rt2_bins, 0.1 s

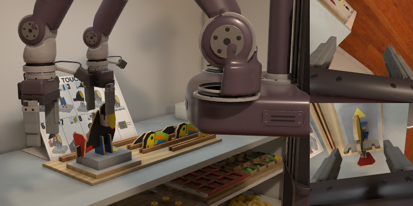R 446 -263 986, -2 -4 -100, -82 57 -1, 84. L 452 174 1017, 0 0 -100, 0 100 0, 94. Base. Camera 73 1065 1267, 15 -97 -19, -99 -15 0

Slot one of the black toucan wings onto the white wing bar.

0 121 117 130 131 126 128 66 128 128 128 128 128 128 0 128 128 128
